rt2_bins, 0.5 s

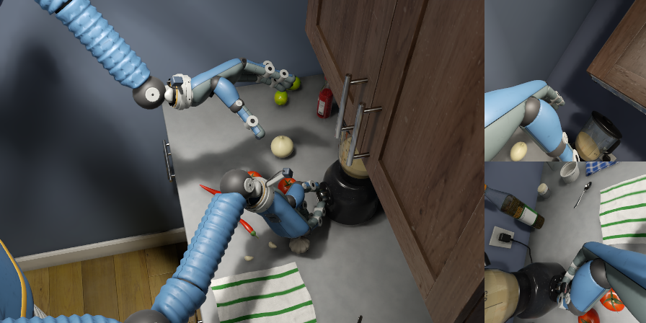R 988 -76 999, 80 44 -40, 3 -70 -72, 13, tips 26 46 197, 29 98 199, 11 72 102, -18 69 90. L 915 84 1249, 65 -66 -38, -75 -65 -13, 154, tips 27 18 196, 37 -167 198, 7 -168 200, -22 -168 194. Camera 425 -872 2362, 24 57 -78, 92 -39 0

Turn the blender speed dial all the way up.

0 128 128 128 130 128 127 255 128 128 128 128 128 128 128 128 128 128 128 128 127 128 128 128 128 128 0 128 128 128 128 128 128 128 128 128 128 128 128
